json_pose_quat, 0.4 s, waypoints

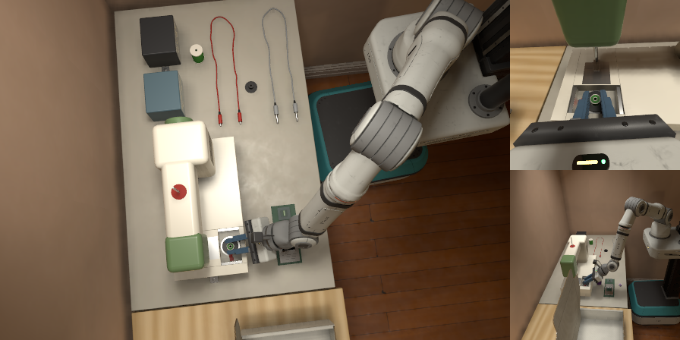R 638 383 837, 83 0 -56, 1 -100 1, 19. Camera 577 390 1968, -4 -17 -98, -98 19 0
{"arm": {"position": [0.638, 0.383, 0.837], "rotation": [0.001, 0.884, 0.007, 0.467], "gripper": 0.019}}

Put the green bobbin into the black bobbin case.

{"arm": {"position": [0.638, 0.383, 0.832], "gripper": 0.017}}
